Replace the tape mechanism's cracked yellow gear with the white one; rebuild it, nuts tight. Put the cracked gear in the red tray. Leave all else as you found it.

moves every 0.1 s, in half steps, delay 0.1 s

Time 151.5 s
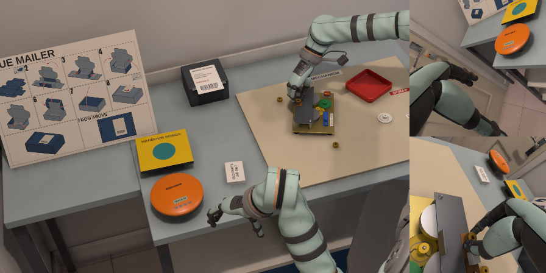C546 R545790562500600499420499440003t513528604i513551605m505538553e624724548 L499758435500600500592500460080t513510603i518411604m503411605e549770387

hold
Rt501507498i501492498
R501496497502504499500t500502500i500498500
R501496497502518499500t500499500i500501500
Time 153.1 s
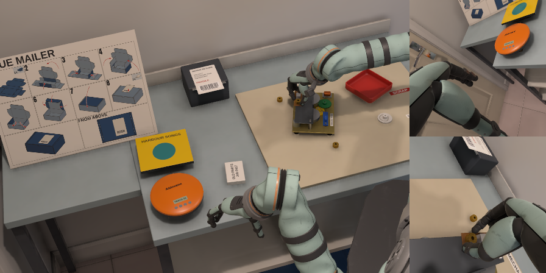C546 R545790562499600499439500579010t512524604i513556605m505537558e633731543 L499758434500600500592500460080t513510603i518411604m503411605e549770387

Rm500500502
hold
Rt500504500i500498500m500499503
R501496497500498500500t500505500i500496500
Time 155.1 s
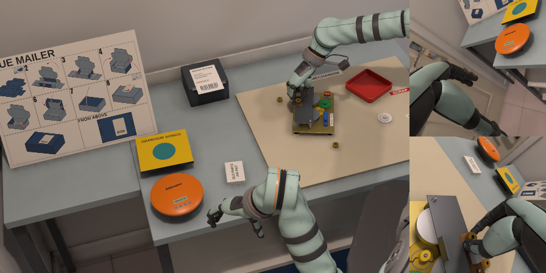C546 R545790562500600499413500450003t513529604i513551605m506537555e627722548 L499758434500600500592500460080t513510603i518411604m503411605e549770387

Rm500501498
R501496496500496500500
R501496496
hold
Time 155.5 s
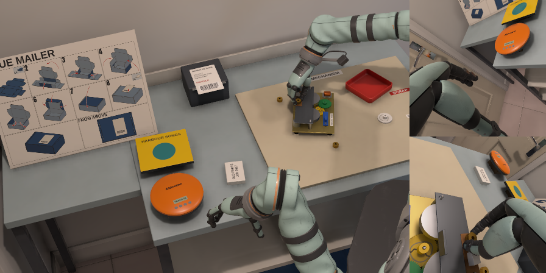C546 R545790562500600499420499439004t513528604i513550605m506538553e624724548 L499758434500600500592500460080t513510603i518411604m503411605e549770387

R501496497502502499500t501506499i501495499
R501496497502506499500t501500500i500501500
R501496497500528500500t500499500
R504496499500566500500t500498500i500502500
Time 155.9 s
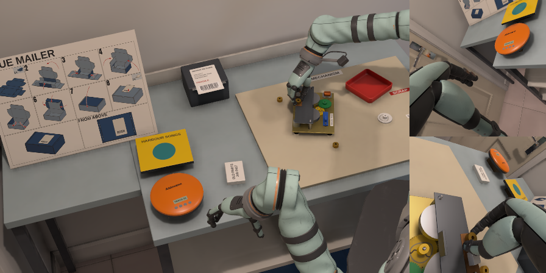C546 R545790562500600500417500444005t513527605i513552605m506538552e624724548 L499758434500600500592500460080t513510603i518411604m503411605e549770387

R504496499501588497500t500498500i500502500
R503496497502586499500t500497500i500502500
R503498495501580502500i500501500e518470503
R499498492499578503500e525526487
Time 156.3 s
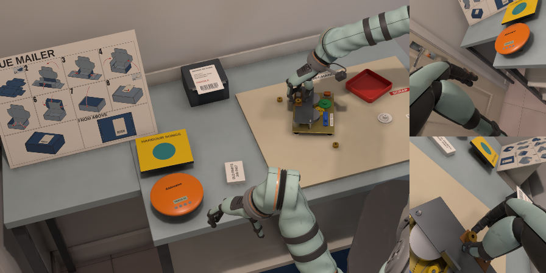C546 R545790562502600500400502501009t513524605i513555606m506538552e632715549 L499758434500600500592500460080t513510603i518411604m503411605e549770387

R499496496501582502500i500501499e526564477
R501496502502590499500i500500499m500499503
R499494503502598499500m500499505
R499494503503578501500i500500501m500500506
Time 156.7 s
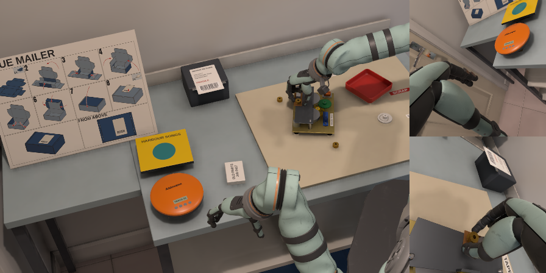C546 R545790561501600498421502561010t513523605i513555605m506537554e636724545 L499758434500600500592500460080t513510603i518411604m503411605e549770387

R500494500503538501500m500500503
Rm500500502
R502498499502502499500m500500502
Rm500501503
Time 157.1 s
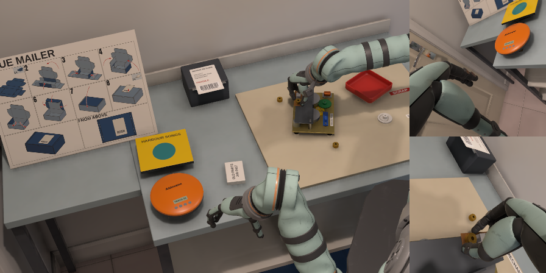C546 R545790562500600499440500580010t513523605i513555606m506537558e633732543 L499758434500600500592500460080t513510603i518411604m503411605e549770387

R501496497m500500502
Rt500506500i500493500m500500503
R501496497500498500500
Rt500506500i500493500
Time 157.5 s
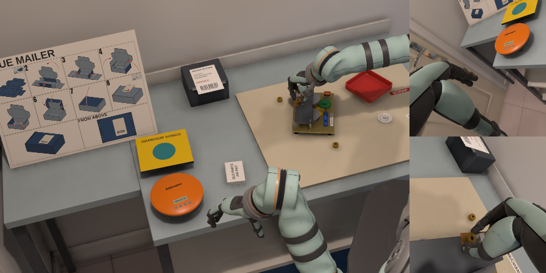C546 R545790562500600500440500580007t513525605i513552606m506537562e633732543 L499758434500600500592500460080t513510603i518411604m503411605e549770387

R501498497500498500500t500503499i500496499
R501498497500496500500t500507498i501492497m500500499
R501498497500494500500t501510496i502488495m500500497
R501496497500482500500t501512496i502487495
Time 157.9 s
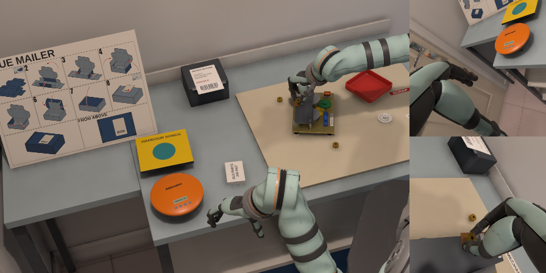C546 R545790562500600500438500578004t513527605i513550606m506537562e633732543 L499758434500600500592500460080t513510603i518411604m503411605e549770387

R501496497500464500500m500500497
R503496495500440500500m500500497
R504498492499414498500
R504498494498406501500
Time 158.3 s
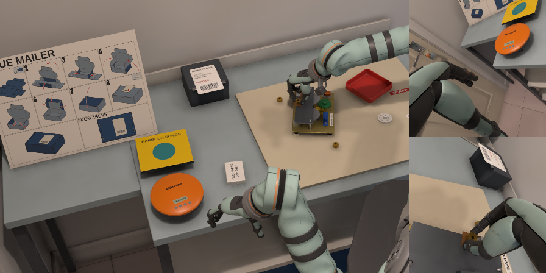C546 R545790562501600500414501551003t513528604i513551606m506537558e635726545 L499758434500600500592500460080t513510603i518411604m503411605e549770387

R504496499498414501500m500500497
R503496501500420500500
R502496499500414500500
R501496497499406503500t500509497m500500498
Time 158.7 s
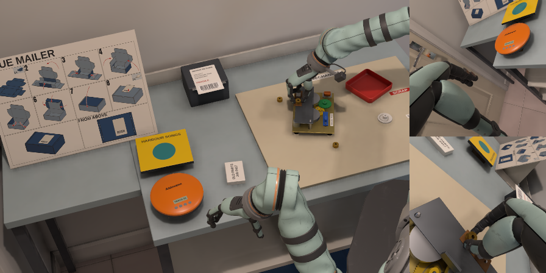C546 R545790562502600500401502488003t513529604i513551606m506537555e632715549 L499758434500600500592500460080t513510603i518411604m503411605e549770387

R501496496497420503500
R499496496498446501500
R499496496500472500500
hold
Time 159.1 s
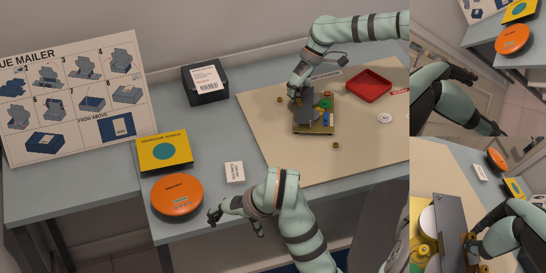C546 R545790562500600499419499441003t513528604i513550606m506537554e625724548 L499758435500600500592500460080t513510603i518411604m503411605e549770387

R501494497502498499500
R501496497
Rt500509498i502490497m500501499
R501496497500504500500t500503499i501496499m500500499
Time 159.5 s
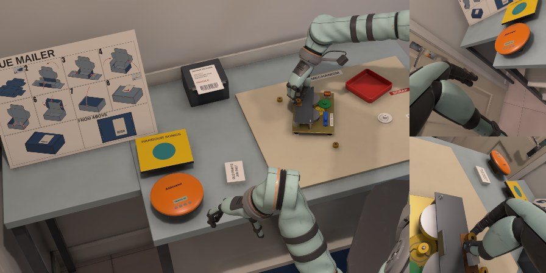C546 R545790562500600500421500439004t513527604i513550606m506537554e624724548 L499758434500600500592500460080t513510603i518411604m503411605e549770387

R503496497500512500500t500499500i500501500m500499500
R504496499500544500500m500499501
R504496499502578499500t500498500i499502500
R503496497502586499500t500498500i499502500
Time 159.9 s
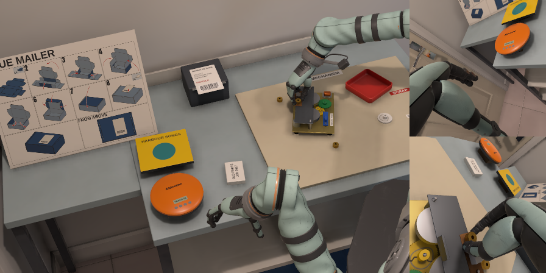C546 R545790562501600500408501460006t513526604i513552606m506537554e627722548 L499758434500600500592500460080t513510603i518411604m503411605e549770387

R503496497500582500500t500497500i499502500
R501496496498576501500t500499500i500501499e515480501
R497496492499578503500e525536485
R499496496501584502500e521570476
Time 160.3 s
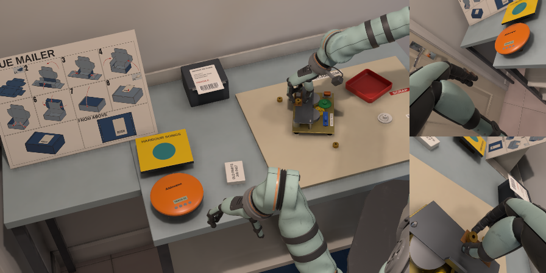C546 R545790561501600499402502520009t513524604i512555606m506537554e633714549 L499758434500600500592500460080t513510603i518411604m503411605e549770387

R501494502503592501500i500501500m500500502
R501496502503596501500m500498503
R499494503504568501500t500499500m499500505
R498494501504528499500m499500504
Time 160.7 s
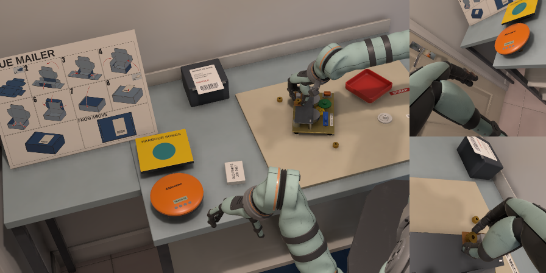C546 R545790562499600499435500576009t513524604i513555605m506536556e634729544 L499758434500600500592500460080t513510603i518411604m503411605e549770387

Rm500500503
R503498497m500500502
Rm500500502
Rm500500502
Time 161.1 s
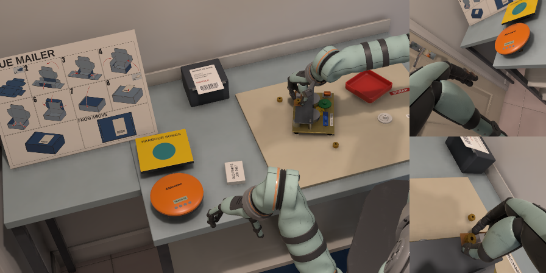C546 R545790562500600500440500580010t513523604i513556605m505536560e633732543 L499758434500600500592500460080t513510603i518411604m503411605e549770387

Rt500504500i500495500m500501502
Rt500505500
R501498497500498500500i500495500
Ri501494500
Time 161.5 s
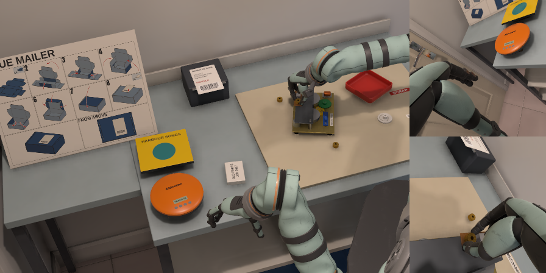C546 R545790562500600500439500580006t513526605i513552606m505536562e633732543 L499758434500600500592500460080t513510603i518411604m503411605e549770387

R501498497500496500500i500498499
R501498497500494500500t501506498i501494498m500500499
R501498497500486500500t501510497i502491496m500500497
R501496497500468500500t501511496i502489496
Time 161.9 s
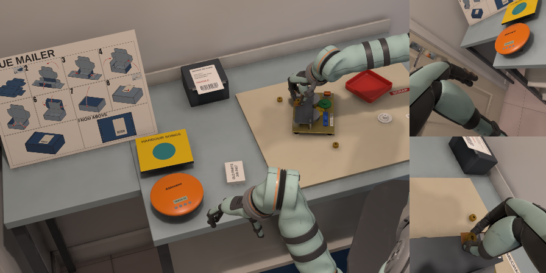C546 R545790562500600500436500577004t513527604i513551605m505537562e633731543 L499758434500600500592500460080t513510603i518411604m503411605e549770387

R503496495498444501500m500500497
R504498494498420501500m500500497
R504498494498408501500t501509497
R503496497500412500500t501508498m500500497
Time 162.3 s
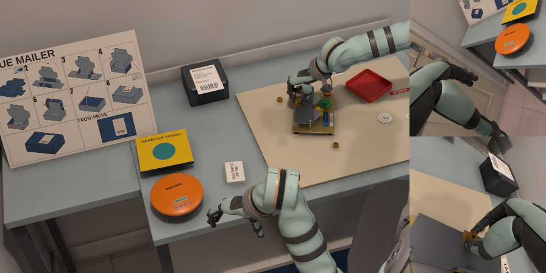C546 R545790562501600499408501538002t512529603i513552605m505537558e636722546 L499758434500600500592500460080t513510603i518411604m503411605e549770387

R503496501500420500500
R502496499500416500500
R501496497498406501500i502487496m500500498
R499496496497416503500
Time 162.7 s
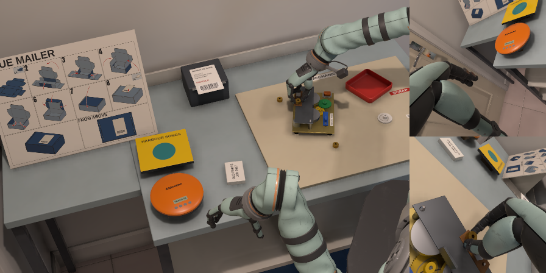C546 R545790562501600501403501475003t513529604i513552605m506537555e631717549 L499758434500600500592500460080t513510603i518411604m503411605e549770387

R498496494499440503500
R500496494500466500500m500501498
R501496496
hold
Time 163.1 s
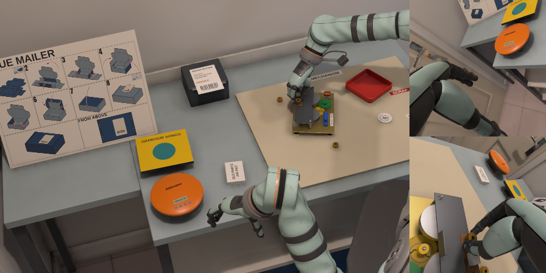C546 R545790562500600499420499440004t513528604i513550605m506538553e624724548 L499758435500600500592500460080t513510603i518411604m503411605e549770387

hold
R503496497500504500500i502491497
R503496497500512500500t500504499i500496499
R504496499502546499500t500499500i499500500
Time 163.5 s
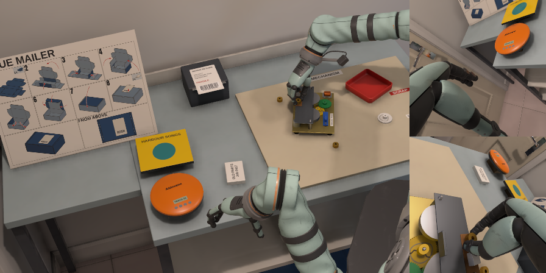C546 R545790562500600499419500442004t513528604i514550605m506538552e624724548 L499758434500600500592500460080t513510603i518411604m503411605e549770387

R504496499502582499500i500501500
R503496497502588499500t501498500i500501500
R503496497500580500500t500497500i500501499
R501498496499576503500t500497500i500501499e513484500
